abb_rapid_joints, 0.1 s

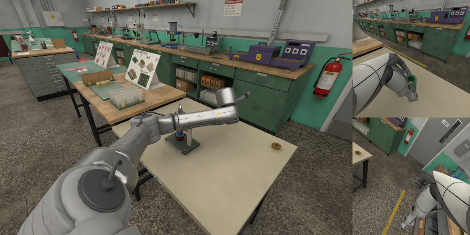R joints 70 77 -28 103 -101 96 -142, 577 -311 1107, 0 0 -100, 100 0 0, 104, tips 9 -10 133, 25 112 135, 7 113 135, -11 113 131. L joints 49 55 -42 89 30 -73 109, 813 405 872, 45 -28 -85, -53 -85 0, 15, tips 16 -29 122, 18 -72 124, 7 -47 70, -11 -45 61. Torso joints 590. Base. Head 49 32. Camera 115 68 1311, 56 64 -53, 75 -66 0
T_ROB_R: MoveAbsJ [70.3,77.3,-28.2,102.8,-100.8,95.9,-141.9], vmax, fine, tool0;
T_ROB_R: g_MoveTo 103.7;
T_ROB_R: Set_thumb [8.8,-9.9,133.1];
T_ROB_R: Set_index [24.9,112.2,134.9];
T_ROB_R: Set_middle [6.5,112.7,135.3];
T_ROB_R: Set_ring [-11.4,113.1,131.3];
T_ROB_L: MoveAbsJ [48.6,54.9,-41.6,89.2,29.7,-72.5,108.8], vmax, fine, tool0;
T_ROB_L: g_MoveTo 14.6;
T_ROB_L: Set_thumb [16.1,-28.8,122.4];
T_ROB_L: Set_index [17.6,-72.2,123.6];
T_ROB_L: Set_middle [7.1,-46.9,69.7];
T_ROB_L: Set_ring [-10.8,-45.0,61.3];
Set_torso [590.0];
Set_base [0.0,0.0,0.0];
Set_head [48.8,31.7];

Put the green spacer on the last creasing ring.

T_ROB_R: MoveAbsJ [70.4,77.3,-28.2,102.8,-100.8,96.0,-141.9], vmax, fine, tool0;
T_ROB_L: MoveAbsJ [50.2,61.4,-39.0,93.0,40.6,-69.1,98.3], vmax, fine, tool0;
T_ROB_L: g_MoveTo 0.0;
T_ROB_L: Set_thumb [16.1,-41.8,118.7];
T_ROB_L: Set_index [19.7,-59.5,119.2];
T_ROB_L: Set_middle [7.1,-47.3,68.6];
T_ROB_L: Set_ring [-10.8,-46.4,60.4];
Set_base [0.0,-0.1,0.0];
Set_head [48.6,31.7];
